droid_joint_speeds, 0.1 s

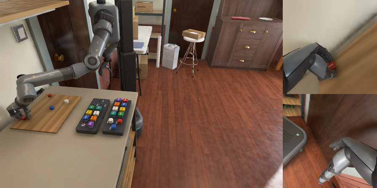R joints -59 14 0 97 45 -22 -40, 28 -368 568, -25 1 -97, 97 0 -25, 96, tips 17 -13 122, 29 106 123, 6 107 125, -18 107 121. L joints 25 42 0 62 70 -63 -52, 630 462 827, 8 -4 -100, -83 55 -9, 38, tips 17 -19 123, 26 -73 125, 6 -74 124, -13 -40 66. Torso joints 690. Base. Camera 271 1337 1468, -30 -76 -58, -93 36 1

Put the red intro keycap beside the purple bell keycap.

[0.00, 0.00, 0.00, 0.00, 0.00, 0.00, 0.00, 0.00, 0.000, 0.000, 0.000, 0.000, 0.000, 0.000, 0.000, 0.000, 0.000, 0.000, 0.000, 0.000, 0.00, 0.00, 0.00, 0.00, 0.00, 0.00, 0.00, 0.72, -0.001, -0.049, 0.000, -0.004, 0.030, -0.005, 0.000, 0.055, 0.000, 0.000, 0.000, 0.000, 0.000, 0.000, 0.000, 0.00]
